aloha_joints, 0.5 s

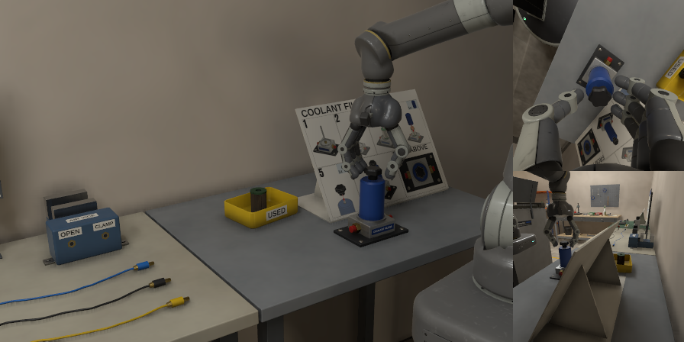R joints 82 31 76 106 -56 82 -39, 510 -196 165, 1 -1 -100, 94 34 0, 52, tips 0 -38 176, 30 36 178, 0 37 178, -30 36 178. Torso joints 717. Camera -318 885 607, 72 -62 -31, -66 -75 -3
[1.427, 0.543, 1.319, 1.842, -0.979, 1.426, -0.684, 0.34, 0.000, -0.038, 0.176, 0.030, 0.036, 0.178, 0.000, 0.037, 0.178, -0.030, 0.036, 0.178, 0.717]

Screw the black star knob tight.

[1.458, 0.659, 1.431, 1.836, -1.133, 1.515, -1.642, 0.33, 0.000, -0.036, 0.176, 0.030, 0.034, 0.178, 0.000, 0.037, 0.178, -0.030, 0.035, 0.178, 0.717]
